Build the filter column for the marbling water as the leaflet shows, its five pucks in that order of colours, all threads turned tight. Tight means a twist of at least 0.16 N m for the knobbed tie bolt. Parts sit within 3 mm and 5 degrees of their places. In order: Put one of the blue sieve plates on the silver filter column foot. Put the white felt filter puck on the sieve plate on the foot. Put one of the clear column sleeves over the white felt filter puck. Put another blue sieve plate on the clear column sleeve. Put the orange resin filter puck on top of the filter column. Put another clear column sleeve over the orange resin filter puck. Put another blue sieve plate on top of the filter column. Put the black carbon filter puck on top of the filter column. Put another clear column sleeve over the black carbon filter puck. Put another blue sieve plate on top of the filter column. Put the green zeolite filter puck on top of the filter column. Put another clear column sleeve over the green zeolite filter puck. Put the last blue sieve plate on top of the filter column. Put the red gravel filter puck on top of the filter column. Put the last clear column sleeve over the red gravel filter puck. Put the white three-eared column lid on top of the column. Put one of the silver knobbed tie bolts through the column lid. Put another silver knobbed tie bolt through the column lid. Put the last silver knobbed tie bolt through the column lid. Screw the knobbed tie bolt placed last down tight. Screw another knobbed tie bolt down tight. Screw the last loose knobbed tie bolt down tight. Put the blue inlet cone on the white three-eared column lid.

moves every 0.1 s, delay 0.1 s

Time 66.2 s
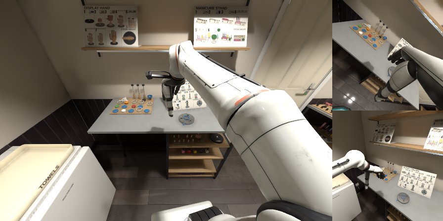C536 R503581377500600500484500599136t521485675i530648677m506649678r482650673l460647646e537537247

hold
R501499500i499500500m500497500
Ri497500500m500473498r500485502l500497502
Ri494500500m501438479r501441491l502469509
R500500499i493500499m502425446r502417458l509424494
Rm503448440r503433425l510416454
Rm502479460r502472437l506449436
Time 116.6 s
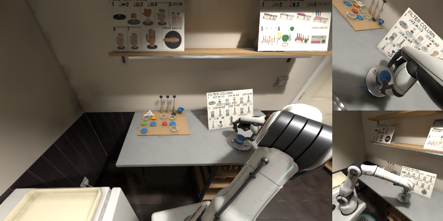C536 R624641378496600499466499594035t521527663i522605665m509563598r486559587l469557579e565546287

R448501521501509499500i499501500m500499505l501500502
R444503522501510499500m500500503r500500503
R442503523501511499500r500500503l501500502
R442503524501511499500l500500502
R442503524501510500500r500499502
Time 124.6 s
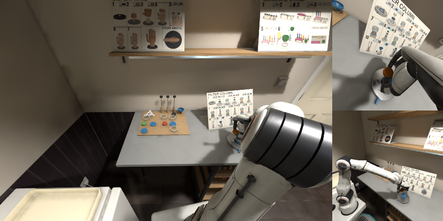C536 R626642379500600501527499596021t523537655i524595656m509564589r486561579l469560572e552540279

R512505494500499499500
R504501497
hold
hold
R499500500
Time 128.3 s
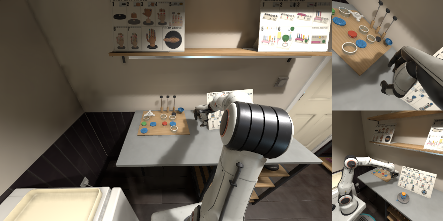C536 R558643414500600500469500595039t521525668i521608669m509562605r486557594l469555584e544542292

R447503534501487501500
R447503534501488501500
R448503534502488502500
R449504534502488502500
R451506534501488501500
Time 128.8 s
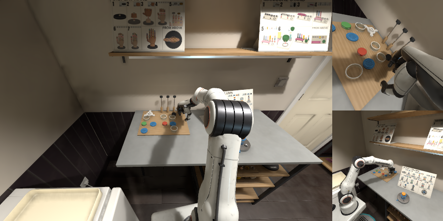C536 R530645433500600500448500585039t521525668i521608669m509562605r486557594l469555584e540550309

R455508530501489501500
R467510522502491502500
R481511513502494502500
R492507507
R498503503501499501500
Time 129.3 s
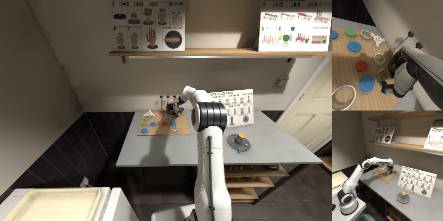C536 R514650444500600500436500577039t521525668i521608669m509562605r486557594l469555584e536560321

hold
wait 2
R500499499
hold
R501499499
hold
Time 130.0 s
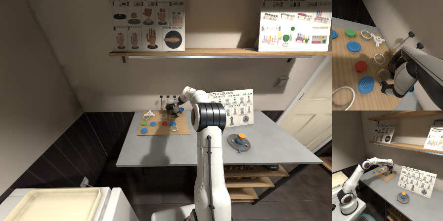C536 R514650444499600501436499576039t521525668i521608669m509562605r486557594l469555584e537560322

hold
hold
R501508498
R501516498
R501518498
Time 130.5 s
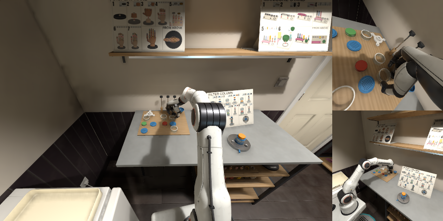C536 R515655444499600500436499576039t521525668i521608669m509562605r486557594l469555584e537560322

R501513499
R501507499
R500503499
hold
hold
Rt501504492i501495491
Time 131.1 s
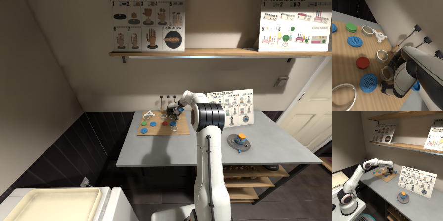C536 R515658444499600500436499577039t521525668i521608669m509562605r486557594l469555584e537561323

Rt501505491
Rt502504491i502496491
Rt501502498i500500501
Rt500502503i500497502m500500499r500500499l501500499
Rt499504503i500494501m500499495r500500496l501501496
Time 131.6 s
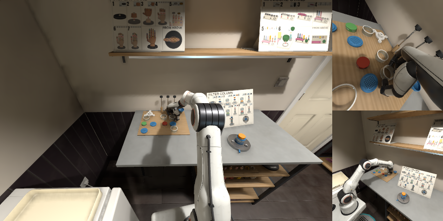C536 R515658444499600500436499576032t522530660i522604662m509562605r486557594l470555584e537561323

Rt500506501i501492498
Rt500507499m500500495r500500496l501501496
R500497499t501508497i501494497m500500495r500500496l501501497
R500494499r500500496l501501497
R501489499m500500496r500501496l500501497
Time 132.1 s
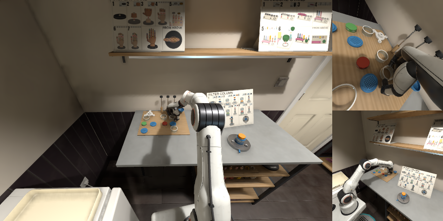C536 R515657443499600501436499576030t522531661i522602661m509561596r486557586l470557577e537561323

R501483499t500506498m500500496r500501496l500501497
R505480496m500500496r499501496l500501497
R514482490500502500500m500501496r499501496l500501497
R525486482500503500500
R535489474500503500500t501507499m500502498r500502498l500501498
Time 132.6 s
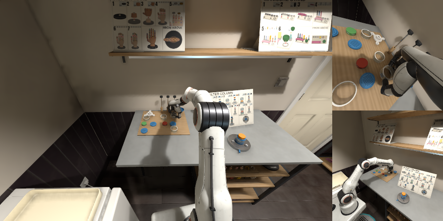C536 R521649439499600501437499578031t521530660i523602660m509562591r486558581l469559573e539556317

R540492470499503500500
R542493470499503500500
R543493470499503500500m500501499r499502499
R543493470499504500500
R543494470499504500500
